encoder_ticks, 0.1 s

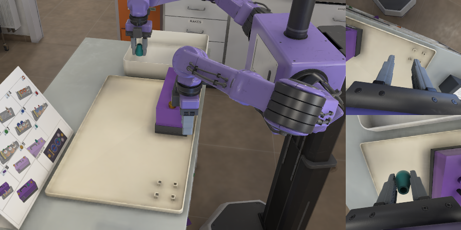R joints 115 68 70 101 63 111 97, 499 -353 1052, 1 0 -100, -98 20 -1, 31. L joints 135 45 59 126 90 90 -143, 382 136 1068, 0 0 -100, 9 100 0, 39. Torso joints 785. Base. Camera 530 938 1742, -10 -78 -62, -99 11 2
3353,2819,2847,3199,2765,3308,3157,31,3582,2556,2715,3479,3076,3072,425,39,785,0,0,2048

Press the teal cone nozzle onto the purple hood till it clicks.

3384,2871,2854,3359,2761,3347,3226,21,3582,2556,2715,3479,3076,3072,425,39,785,0,0,2048
